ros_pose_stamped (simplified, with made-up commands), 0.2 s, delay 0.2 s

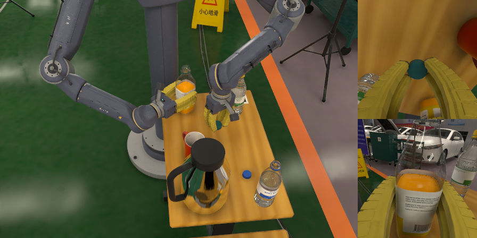R 406 -38 853, -37 93 -3, 93 37 0, 63. L 586 9 816, -1 -1 -100, 16 -99 1, 27. Camera 1293 -417 1731, -63 24 -74, 37 93 -1
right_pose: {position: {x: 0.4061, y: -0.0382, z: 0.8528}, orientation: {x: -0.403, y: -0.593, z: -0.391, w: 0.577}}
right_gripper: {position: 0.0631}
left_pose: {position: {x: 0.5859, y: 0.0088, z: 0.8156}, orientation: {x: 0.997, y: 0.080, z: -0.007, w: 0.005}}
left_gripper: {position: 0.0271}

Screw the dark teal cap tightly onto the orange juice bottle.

right_pose: {position: {x: 0.4064, y: -0.0385, z: 0.8527}, orientation: {x: -0.402, y: -0.594, z: -0.392, w: 0.576}}
right_gripper: {position: 0.0536}
left_pose: {position: {x: 0.5691, y: -0.0007, z: 0.8679}, orientation: {x: 0.912, y: 0.410, z: -0.022, w: 0.003}}
left_gripper: {position: 0.0248}
